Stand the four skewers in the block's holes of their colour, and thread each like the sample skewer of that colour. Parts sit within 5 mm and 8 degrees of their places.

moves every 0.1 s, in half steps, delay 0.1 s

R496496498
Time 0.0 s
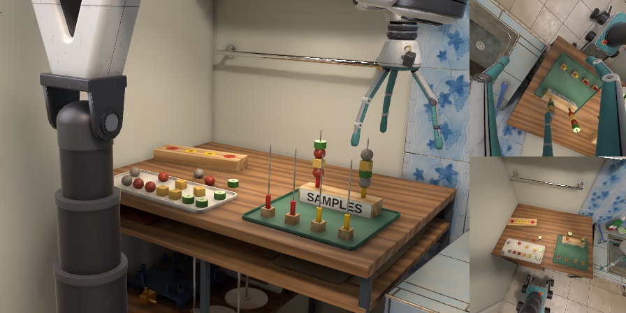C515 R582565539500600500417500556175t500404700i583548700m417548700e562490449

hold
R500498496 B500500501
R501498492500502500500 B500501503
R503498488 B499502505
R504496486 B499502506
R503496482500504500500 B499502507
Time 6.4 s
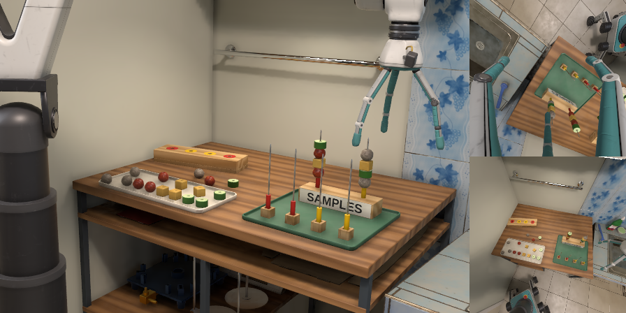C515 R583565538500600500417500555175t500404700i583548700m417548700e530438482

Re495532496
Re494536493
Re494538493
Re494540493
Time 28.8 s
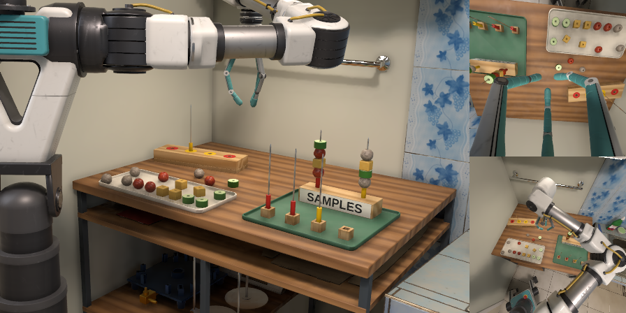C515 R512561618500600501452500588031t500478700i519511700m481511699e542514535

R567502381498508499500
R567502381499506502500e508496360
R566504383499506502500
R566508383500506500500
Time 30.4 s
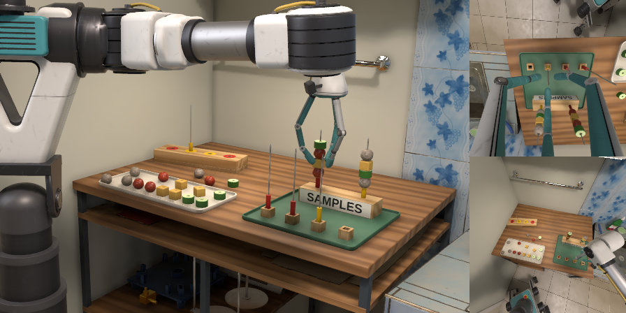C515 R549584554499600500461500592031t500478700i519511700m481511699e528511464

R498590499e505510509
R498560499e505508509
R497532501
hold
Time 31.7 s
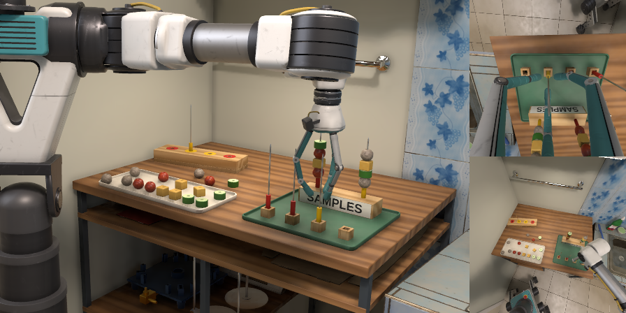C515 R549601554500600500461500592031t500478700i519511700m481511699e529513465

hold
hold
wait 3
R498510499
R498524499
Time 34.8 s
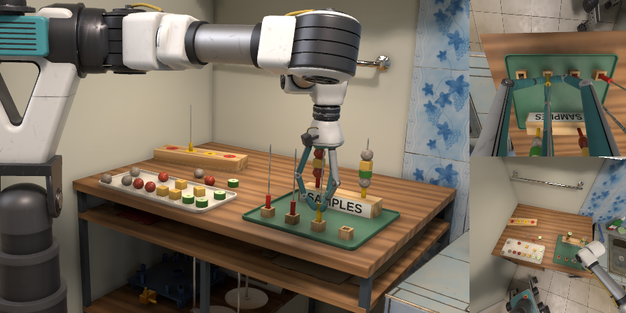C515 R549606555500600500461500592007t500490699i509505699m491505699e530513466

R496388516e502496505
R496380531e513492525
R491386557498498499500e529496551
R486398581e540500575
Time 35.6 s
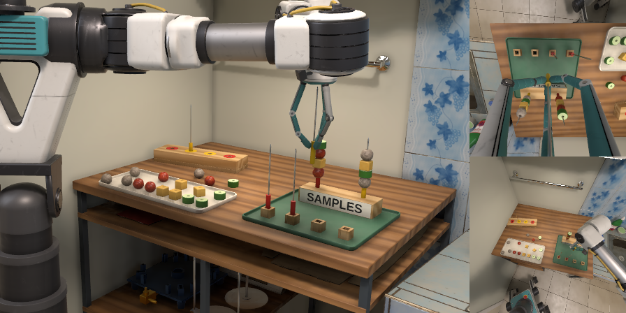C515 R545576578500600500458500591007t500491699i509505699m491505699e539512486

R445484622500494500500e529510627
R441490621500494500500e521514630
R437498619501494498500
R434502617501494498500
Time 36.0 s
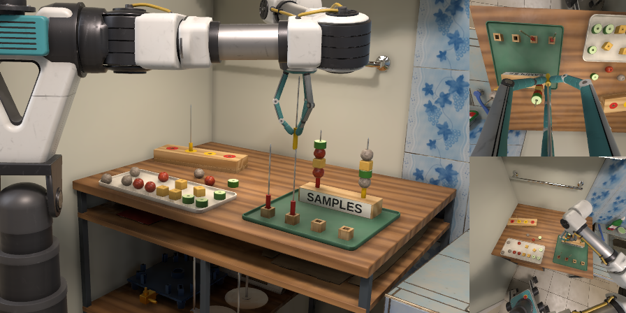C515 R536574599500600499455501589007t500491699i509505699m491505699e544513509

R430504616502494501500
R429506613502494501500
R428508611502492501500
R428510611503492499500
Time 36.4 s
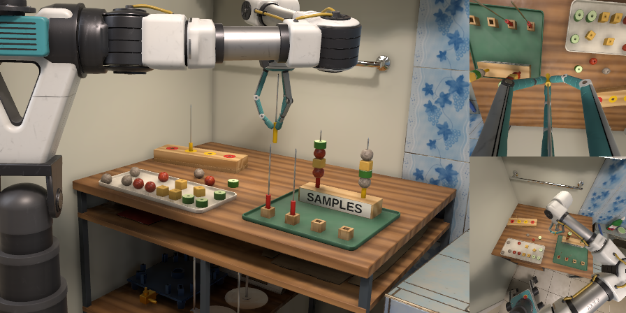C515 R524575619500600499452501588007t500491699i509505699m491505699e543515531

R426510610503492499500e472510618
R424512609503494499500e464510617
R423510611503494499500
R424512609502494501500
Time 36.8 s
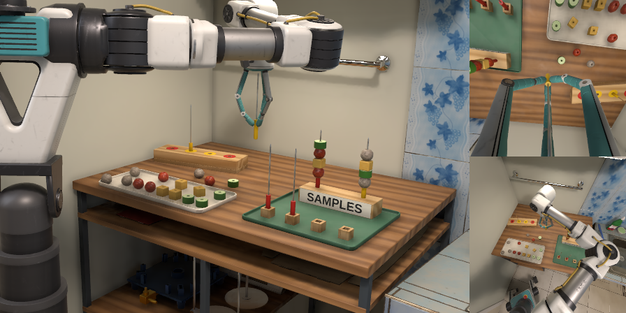C515 R512578639500600499448500585007t500491699i509505699m491505699e537517552

R424512609500494500500
R424512609502494501500
R424510609503494499500
R426510610503494499500
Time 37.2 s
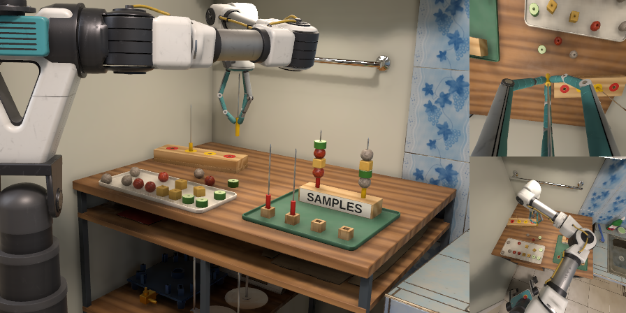C515 R499580659500600499445500584007t500491699i509505699m491505699e526520572

R428510611e409504605
R430510611503496499500e402498600
R433508609
R439506600503498499500
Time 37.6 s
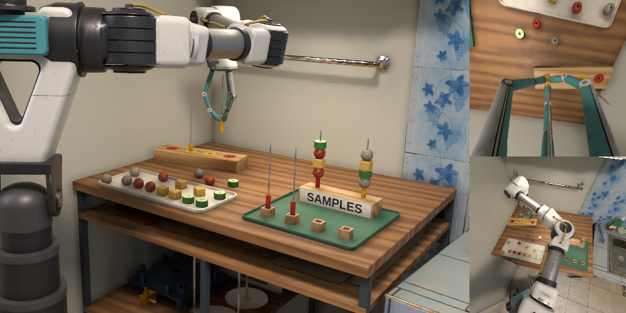C515 R488583679500600499443501582007t500491699i509505699m491505699e510520590

R452502578
R468500552
R483498525
hold
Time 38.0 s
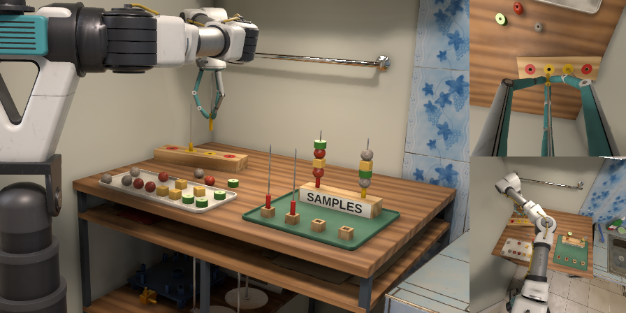C515 R481584690500600499443501582007t500491699i509505699m491505699e498519598

R497498503
hold
hold
R497496497
hold
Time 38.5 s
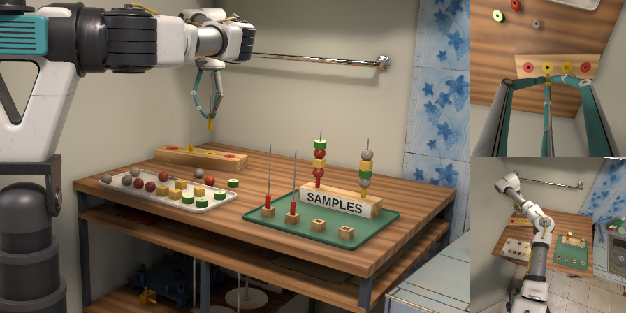C515 R481584691500600500443500582007t500491699i509505699m491505699e496519600

hold
hold
hold
R499496493
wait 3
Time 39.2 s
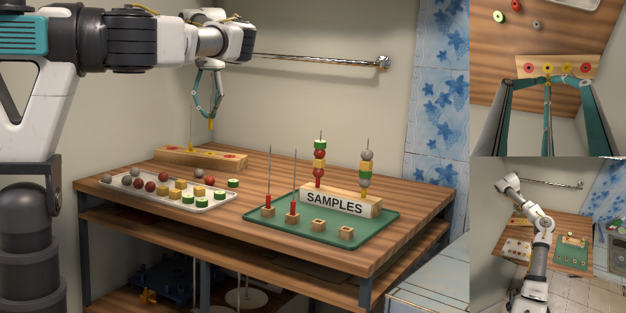C515 R481583690500600500443500582007t500491699i509505699m491505699e497519599

hold
hold
R497496497
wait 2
R497512497
R497532497
R497562497
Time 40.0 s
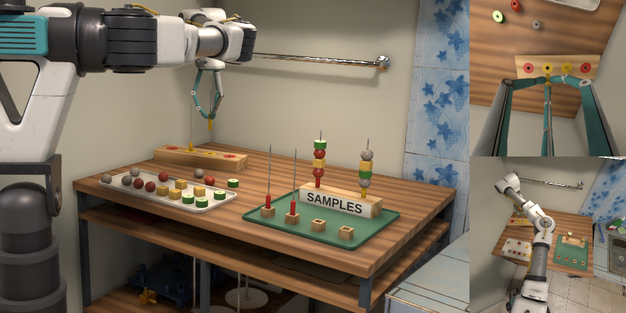C515 R481586690500600500443500582007t500491699i509505699m491505699e497521599

R499578497
R499576497
R499560497e493524501
R497542497
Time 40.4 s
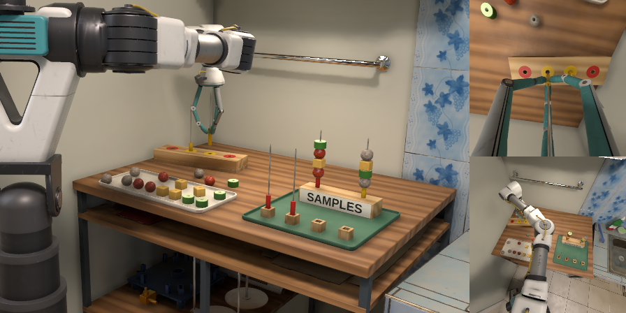C515 R481599690500600500443500582007t500491699i509505699m491505699e496526599

R498530495
R498524495
R499518497
R499510497
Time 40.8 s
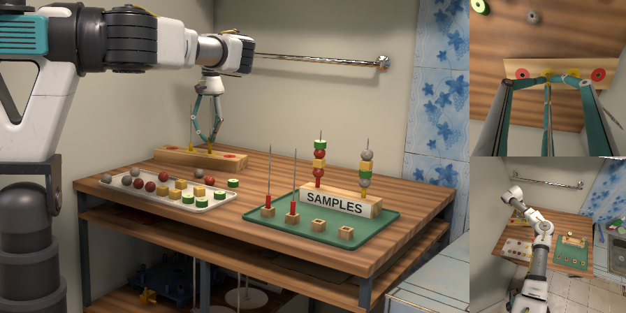C515 R481604690500600500443500582007t500491699i509505699m491505699e496528599

hold
hold
hold
R497508497
R497520497
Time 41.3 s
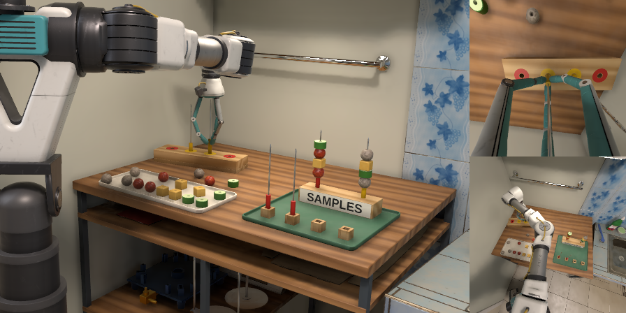C515 R481605690500600500443500582007t500491699i509505699m491505699e496529599

R498528495
R498526495t500505499i492497498m508496497
R498516495t500502499i497499499m503499499
Rt500499500i501500500m499500500
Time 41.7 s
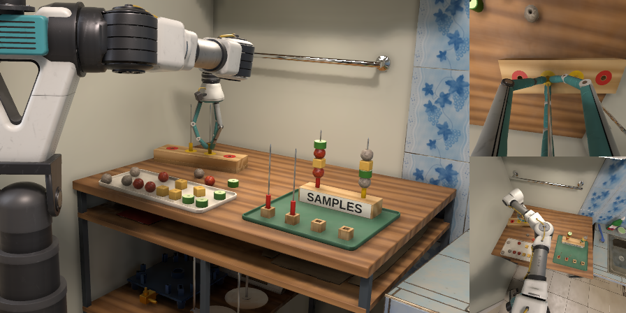C515 R481609690500600500443500582008t500490699i509505699m491505699e496531598

Ri501500500m499500500
Rt500498500i502501500m498501500
Rt500497500i502501500m498501500
Rt500494500i505503500m495503500
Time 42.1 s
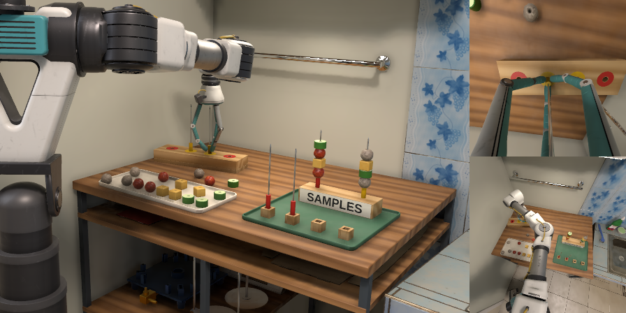C515 R481610690500600500443500582013t500488699i512506699m489506699e496531598

Rt500491500i507504500m492505500
Rt500492500i506504500
hold
hold
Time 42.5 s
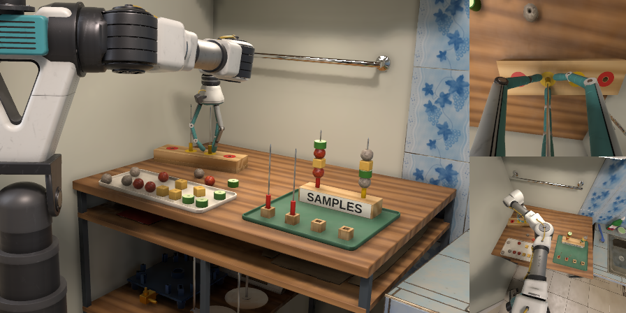C515 R481610690500600500443500582031t500478699i519511699m481511700e496531598

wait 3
R499474497
R499450497
R499410497
R497384497e501448507
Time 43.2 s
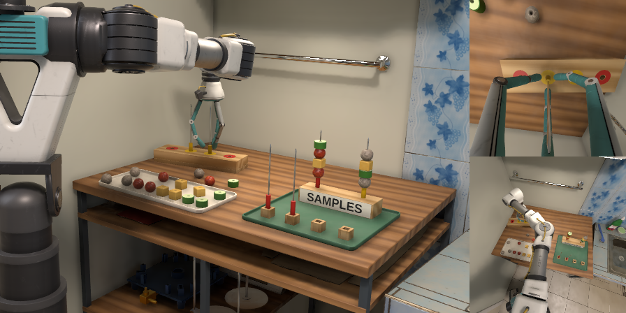C515 R481606690500600500443500582031t500478699i519511699m481511700e496530598

R497366497
R497362497
R499376493
R503392482
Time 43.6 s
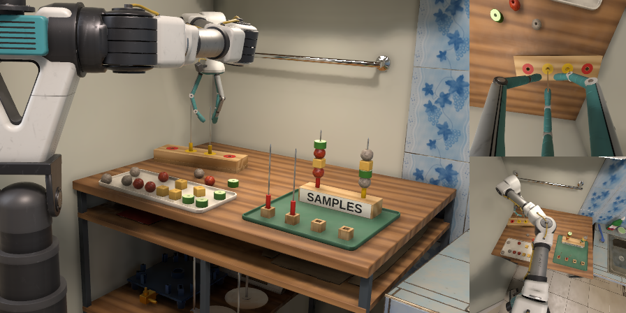C515 R481581690500600500443500582031t500478699i519511699m481511700e498518599

R512412455
R525424426e570474451
R537440396500502500500
R541450381500504500500
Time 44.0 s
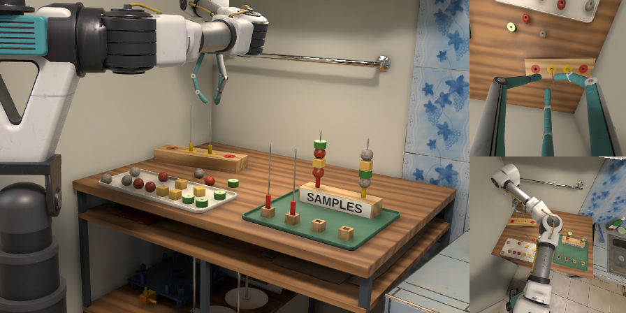C515 R485568680500600501443499582031t500478699i519511699m481511700e508514591

R542464373497506501500
R543472371497506501500
R544478369497508501500
R545482367497508501500
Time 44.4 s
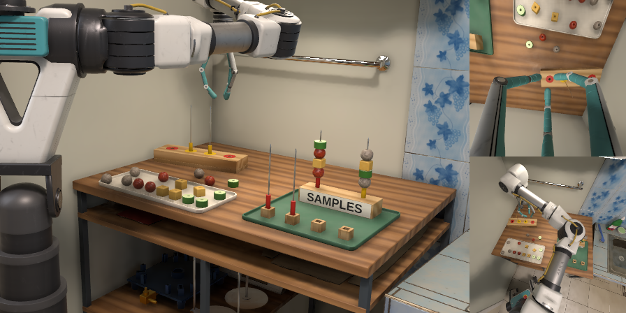C515 R492563658500600501446499584031t500478699i519511699m481511700e524514574

R545486367497508501500e569498392
R544490369497508501500
R544492369497510501500
R545498367497510501500
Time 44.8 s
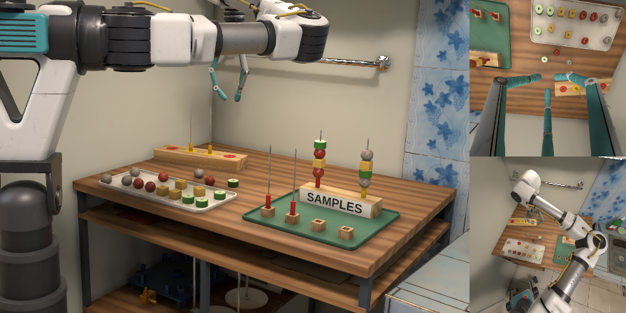C515 R500561636500600501450499587031t500478699i519511699m481511700e536514554

R544500369497510501500
R544502369498508499500e536504368
R544506369498508499500e528504364
R544510369498508499500e521504361
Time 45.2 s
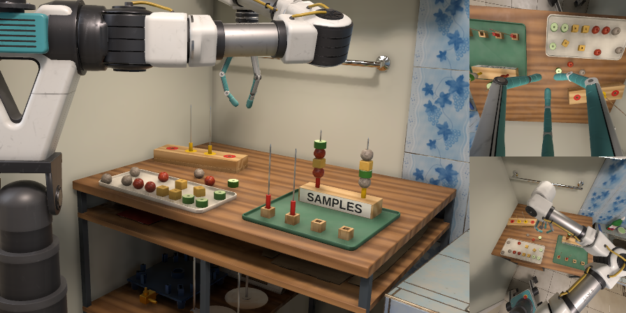C515 R507561616500600501454499589031t500478699i519511699m481511700e542513537

R545514371497508501500e512502353
R543520371497508501500e502504349
R542530373e492504349
R539540380498506499500e483506350
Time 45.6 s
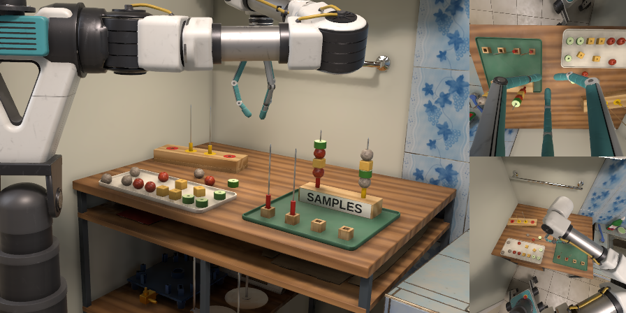C515 R516565591500600500459500591031t500478699i519511699m481511700e543514506

R534552397e477504369
R526566422e477506395
R515586454
R505604478
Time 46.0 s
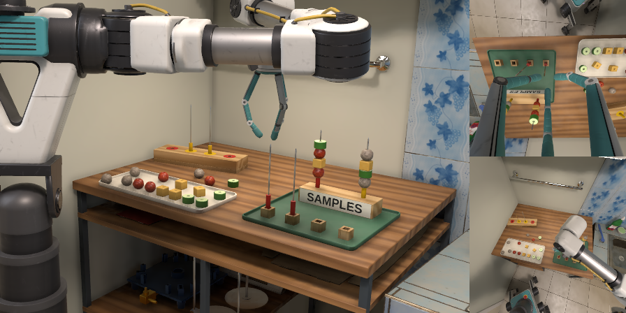C515 R521576576500600500461500592031t500478699i519511699m481511700e539515487

R501616492500500500500e494494482
R499616497e499496493
R499592497
R496562498
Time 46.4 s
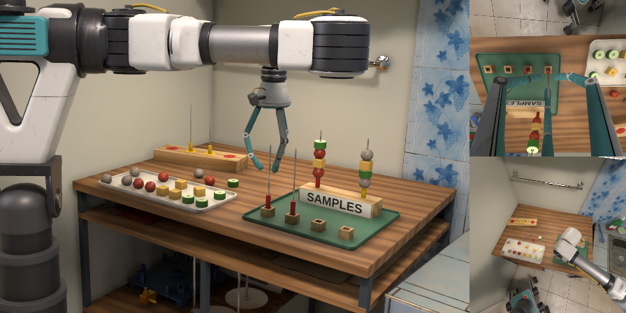C515 R521596575500600499461501592031t500478699i519511699m481511700e539514486

R496532498
R496514498
R498504499
hold
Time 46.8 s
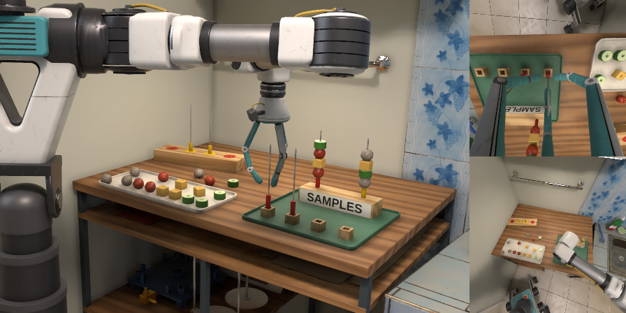C515 R521601575500600500461500592031t500478699i519511699m481511700e539513486

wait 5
R497498501
hold
hold
hold
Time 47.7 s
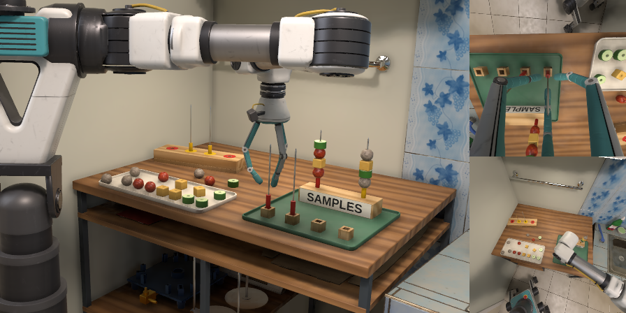C515 R521601576500600500461500592031t500478699i519511699m481511700e539513487

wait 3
R498510499
R498524499
R498542499
R497550497e503502508
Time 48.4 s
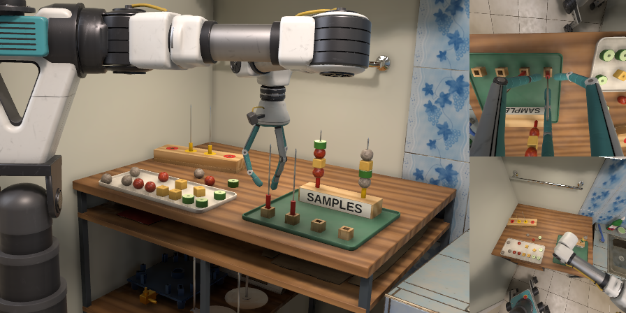C515 R521605576500600500461500592031t500478699i519511699m481511700e539513488

R498546499e503508508
R498534499e502506510
R498520499
hold
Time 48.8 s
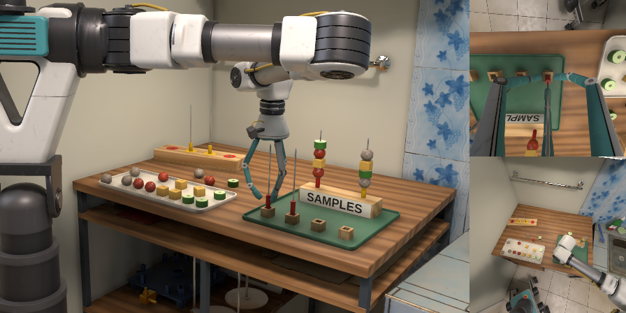C515 R521611576500600500461500592031t500478699i519511699m481511700e540514489

hold
Rt500502500i498499500m502499500
Rt500507500i493496500m507496500
Rt500511500i490494500m510494500
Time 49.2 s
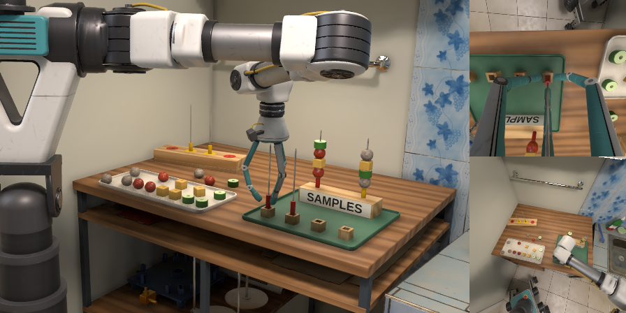C515 R521612576500600500461500592029t500479699i518510699m482511700e540514489

Rt500501500i498499499m503498499
Rt500505498i492496497m508495497
Rt500503500i498499500m502499500
Rt500503500i496498500m504498500
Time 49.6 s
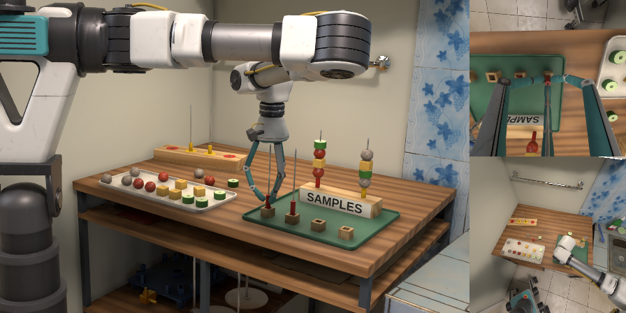C515 R521612576500600500461500592010t500487698i509506698m491505698e540514489

Rt500505499i493496498m507496498
Rt500505498i491494496m509494496
Rt500507498i491494496m509494496
hold
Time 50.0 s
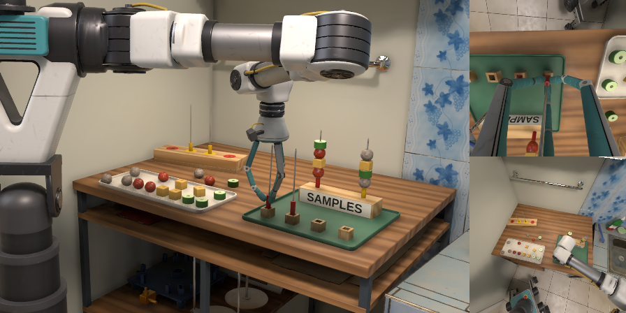C515 R521612576500600500461500592008t500488699i508505698m492505698e540514489

Ri492495497
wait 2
R498478499
R497456501
R495426513
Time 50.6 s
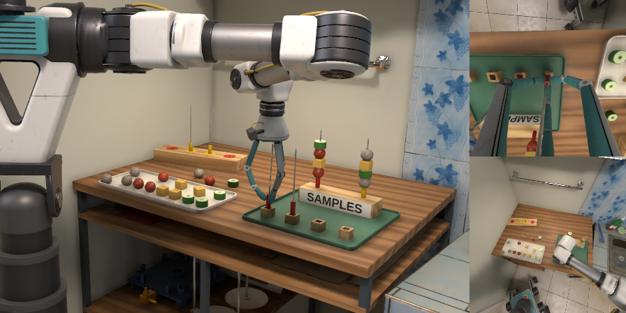C515 R521609576500600500461500592008t500488699i508505698m492505698e540514489

R491410527e504510512
R484400554
R478402578500498500500
R474412600499496502500
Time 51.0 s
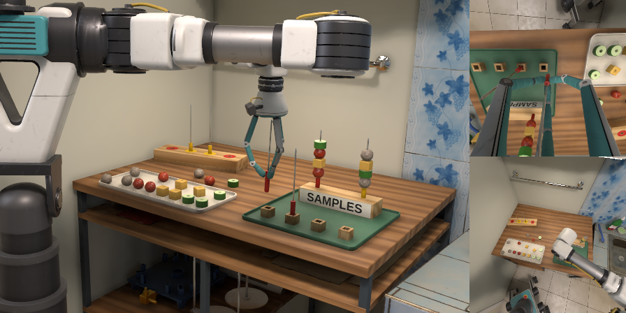C515 R519594584500600500460500592008t500488699i508505698m492505698e541515494

R470426613499492502500
R468442623500492500500
R466456629500492500500
R465468631500492500500
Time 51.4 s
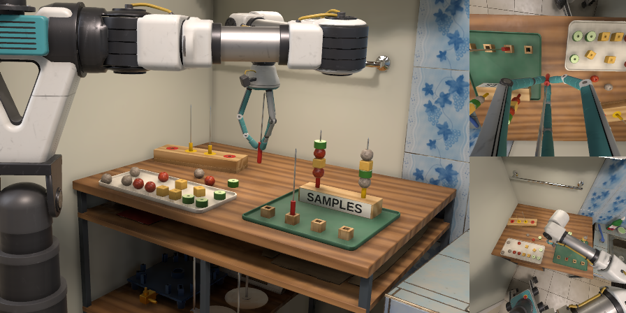C515 R516584601500600500457500590008t500488699i508505698m492505698e544515511

R466476633500490500500
R466482633501490498500
R464488632501490498500
R464494632503490499500e460502626
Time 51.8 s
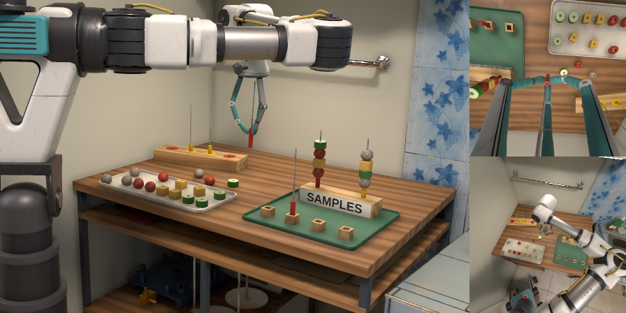C515 R510580628500600499451501587007t500488699i508505698m492505698e540516542

R464498632503490499500e453496623
R466500633503490499500
R466504633503490499500
R465506635503492499500
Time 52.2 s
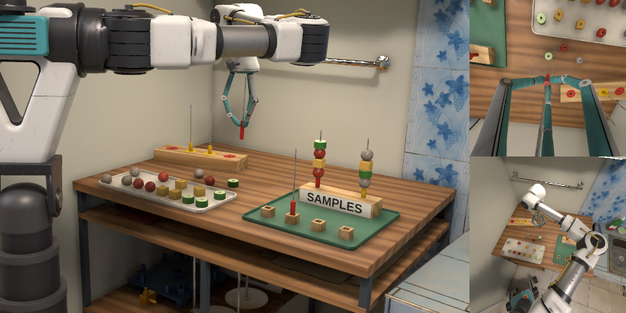C515 R504580651499600499446501584008t500488699i508505698m492505698e531516564

R464510632503492499500
R466510629
R468510619503496499500e405500603
R477508592
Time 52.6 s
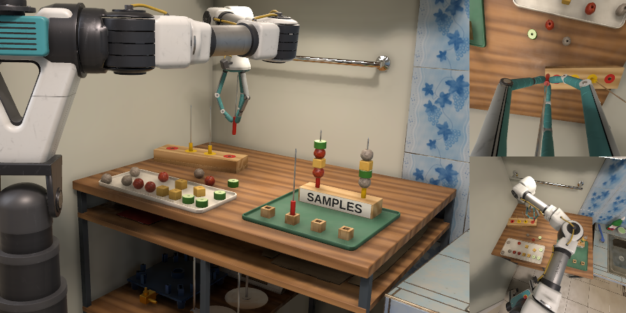C515 R499583674499600499443501582008t500488699i508505698m492505698e516516584

R483504562
R491500531
R496498514
hold
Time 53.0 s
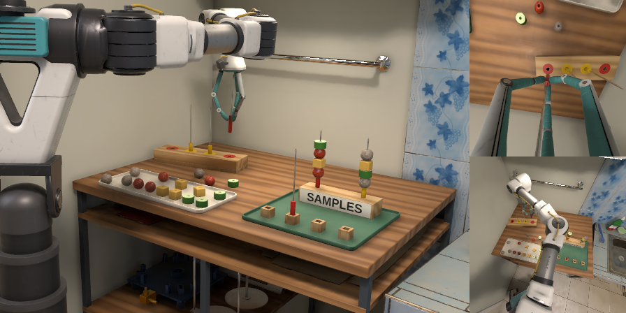C515 R497584683500600499443500582008t500488699i508505698m492505698e509516591

hold
hold
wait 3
R498496495
hold
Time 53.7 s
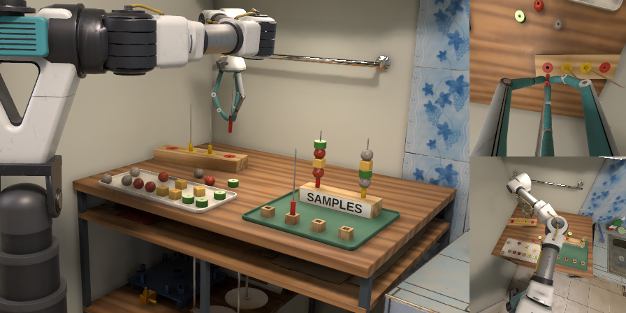C515 R497584683500600500443500582008t500488699i508505698m492505698e509516591

hold
hold
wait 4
R497514497
R497532497
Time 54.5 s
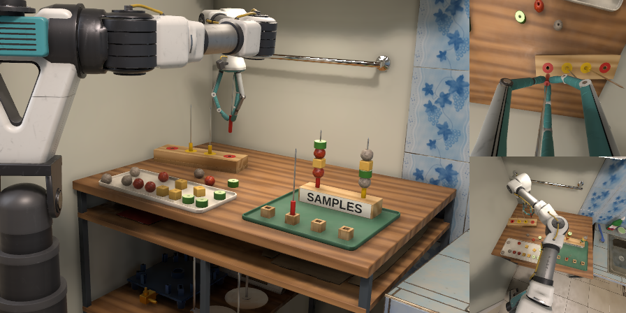C515 R497584683500600500443500582008t500488699i508505698m492505698e509516591

R497562497
R499578497
R498576495
R499560497
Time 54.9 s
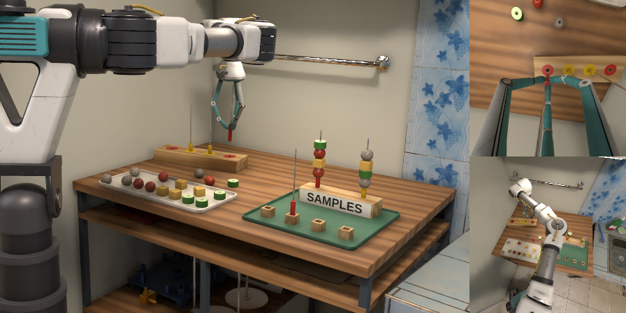C515 R497595683500600500443500582008t500488699i508505698m492505698e509522591

R497540497
R497530497e492510503
R497522497
R499518497
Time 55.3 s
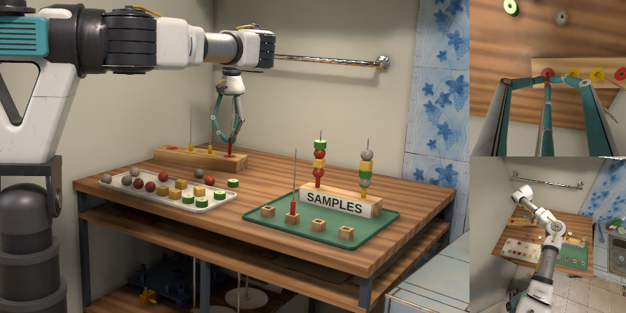C515 R497602683500600500443500582008t500488699i508505698m492505698e508524591

R500512496
R499506497
hold
R497496497
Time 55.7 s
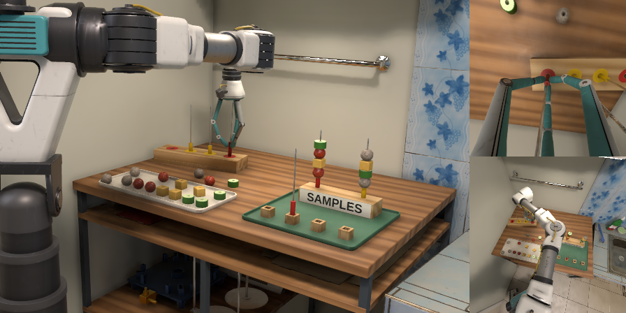C515 R497605683500600500443500582008t500488699i508505698m492505698e508525591

hold
R497498497
R497508497
R496518498
R496526498
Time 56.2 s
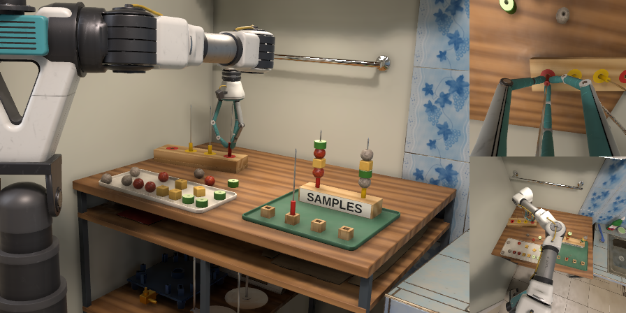C515 R497606683500600500443500582008t500488699i508505698m492505698e508525591

R496524500t500506498i494497498m506496498
R496516498t500502499i498499499m502499499
Rt500499500i501500500m499500500
Rt500498500i501500500m499501500
